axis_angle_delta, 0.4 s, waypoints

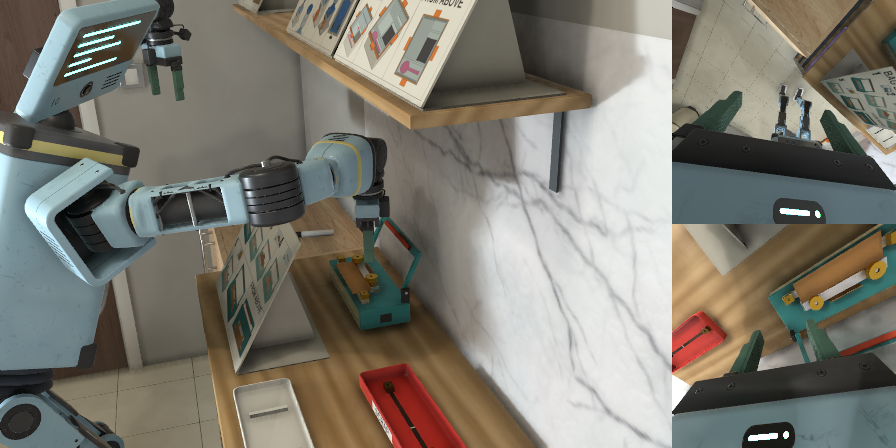R 532 -439 185, 1 0 -100, 70 71 1, 60. L 451 192 455, 0 0 -100, 0 -100 0, 110. Base. Camera -401 -1426 799, 60 70 -38, 74 -67 -5

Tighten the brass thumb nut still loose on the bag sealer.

right position: -3.8 -3.9 0.9; rotation: 0.14 0.61 0.78 0.4
left position: 0.0 0.0 0.0; rotation: 0.62 -0.26 0.74 0.1
